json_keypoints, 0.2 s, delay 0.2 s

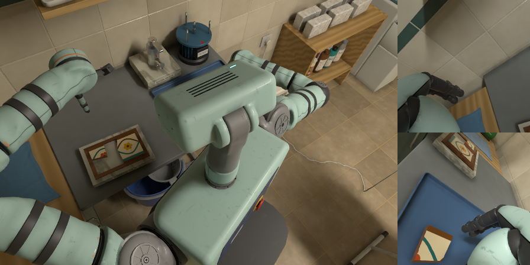R 292 -428 76, 1 1 -100, 64 77 1, 81, tips 13 -8 104, 17 83 106, 3 87 105. L 438 42 399, 0 0 -100, -100 0 0, 81, tips 13 10 103, 18 -89 104, 3 -90 105. Base. Camera -90 246 1016, 29 -45 -84, -80 -60 5
{"right": {"points": [291.2, -429.6, 196.5, 259.7, -466.6, 75.7, 324.3, -389.4, 77.2], "thumb": [12.7, -8.1, 104.0], "index": [17.3, 83.3, 106.0], "middle": [3.5, 87.2, 105.5]}, "left": {"points": [437.8, 42.1, 519.3, 387.4, 42.1, 399.3, 488.0, 42.2, 399.3], "thumb": [12.7, 10.3, 103.3], "index": [17.8, -89.0, 104.3], "middle": [3.4, -89.5, 105.2]}, "base": [0.0, 0.0, 0.000]}

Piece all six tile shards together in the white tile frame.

{"right": {"points": [249.5, -530.6, 184.6, 218.9, -568.3, 63.9, 283.1, -490.9, 65.3], "thumb": [12.9, -7.5, 104.4], "index": [17.4, 86.9, 104.6], "middle": [3.5, 86.9, 105.4]}, "left": {"points": [437.8, 42.2, 519.0, 387.5, 42.3, 399.0, 488.1, 42.4, 399.0]}, "base": [-0.1, 0.0, 0.000]}
